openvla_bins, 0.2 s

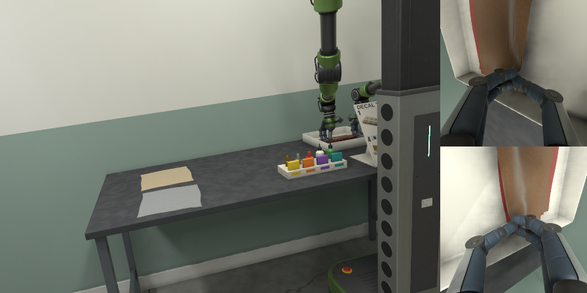R 788 -76 1903, 0 74 67, -25 -65 72, 0, tips 0 -4 141, 12 7 144, -12 7 144. L 593 -43 1866, 0 75 67, 25 64 -72, 0, tips 0 6 141, 12 -3 143, -12 -6 144. Base. Camera 1331, -12 -96 -25

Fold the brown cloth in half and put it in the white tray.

129 132 122 128 128 128 0 128 128 128 128 128 128 128 128 128 129 131 122 128 128 128 1 128 128 128 128 128 128 128 128 128 128 128 128
